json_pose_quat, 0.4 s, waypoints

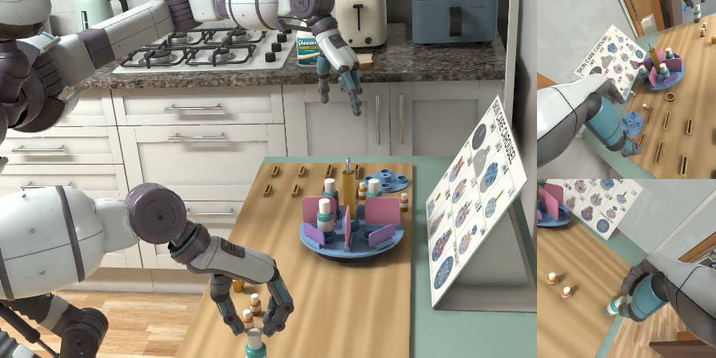R 723 -434 120, 3 1 -100, 98 17 3, 28, tips 21 34 153, 33 82 155, 9 82 155. L 808 307 216, 0 1 -100, -70 72 1, 66, tips 21 1 153, 21 -117 155, 9 -54 93. Base. Camera 963 -1377 821, -18 89 -42, 98 16 -8
{"right": {"position": [0.723, -0.434, 0.120], "rotation": [0.008, 0.642, 0.766, 0.012], "gripper": 0.028, "thumb": [0.021, 0.034, 0.153], "index": [0.033, 0.082, 0.155], "middle": [0.009, 0.082, 0.155]}, "left": {"position": [0.808, 0.307, 0.216], "rotation": [0.000, 0.377, -0.926, -0.004], "gripper": 0.066, "thumb": [0.021, 0.001, 0.153], "index": [0.021, -0.117, 0.155], "middle": [0.009, -0.054, 0.093]}, "base": [0.000, 0.000, 0.000]}

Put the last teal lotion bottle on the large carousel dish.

{"right": {"position": [0.722, -0.433, 0.099], "rotation": [0.011, 0.645, 0.764, 0.009], "gripper": 0.029, "thumb": [0.021, 0.033, 0.153], "middle": [0.009, 0.083, 0.155]}, "left": {"position": [0.809, 0.307, 0.216], "thumb": [0.022, 0.001, 0.153], "index": [0.021, -0.116, 0.155]}}
